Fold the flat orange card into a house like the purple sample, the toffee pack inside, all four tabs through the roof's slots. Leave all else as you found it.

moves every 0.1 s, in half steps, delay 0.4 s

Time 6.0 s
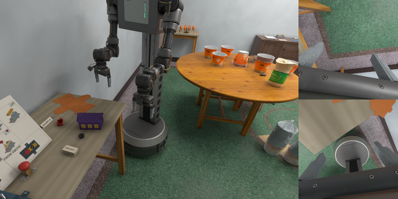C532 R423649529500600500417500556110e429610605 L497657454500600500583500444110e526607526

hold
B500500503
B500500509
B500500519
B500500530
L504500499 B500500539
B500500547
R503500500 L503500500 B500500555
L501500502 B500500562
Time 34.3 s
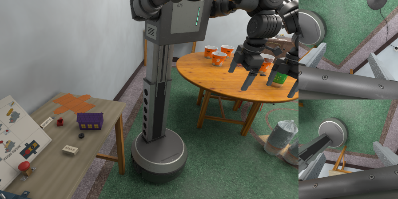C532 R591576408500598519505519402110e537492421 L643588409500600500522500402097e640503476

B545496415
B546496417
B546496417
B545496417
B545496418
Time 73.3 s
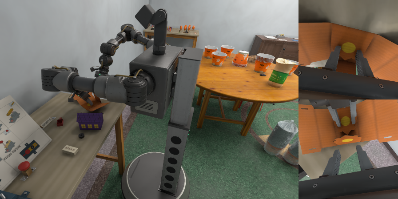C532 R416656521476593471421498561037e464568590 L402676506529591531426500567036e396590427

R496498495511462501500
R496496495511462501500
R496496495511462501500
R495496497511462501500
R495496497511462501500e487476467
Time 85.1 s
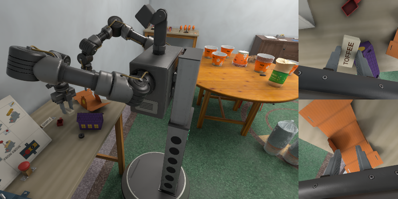C532 R403649506500600492415496447034e448554551 L393648446500600500557500582033e401556387

R485552483504488502500e480552477
R492566491e479566494
R497568497 L500500500
R497556497500500500482
R496532495
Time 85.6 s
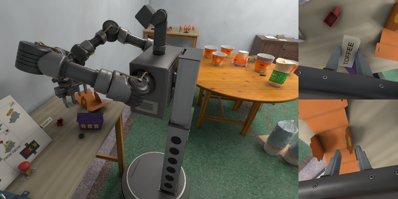C532 R395654497500600499432500427031e443557533 L392648457500600500567500574033e400556400

R496512493
hold
hold
hold
R500500500500502500487
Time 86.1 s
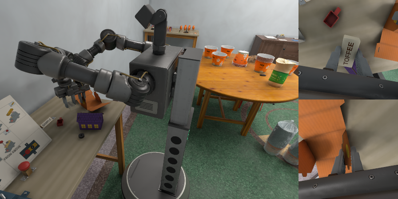C532 R394667496500600500433500426013e439570531 L392648457500600500567500574033e400556400

hold
R500500500500500500500
hold
hold
hold
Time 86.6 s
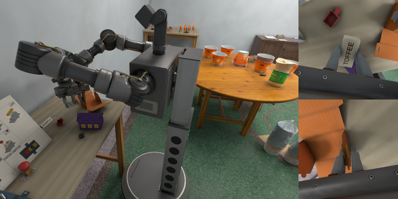C532 R393667496500600500432500426013e439570530 L392648457500600500567500574033e400556400

R500500500500500500524
hold
hold
hold
hold
hold
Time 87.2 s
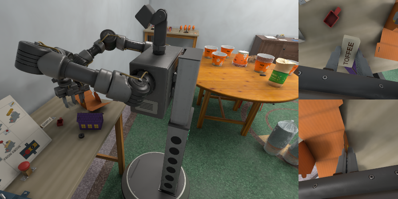C532 R393667496500600500433500426000e439570530 L392648457500600500567500574033e400556400

R500488500
R500470500
R500446500500500500503
R501428502
R508430506500500500504
R516448515
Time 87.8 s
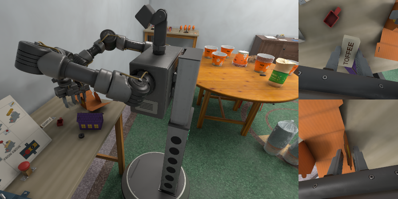C532 R393667496500600500433500426025e439570530 L392648457500600500567500574033e400556400

R530470535
R549488556
R564498569500500500504
R566502572e528478593
R556510560
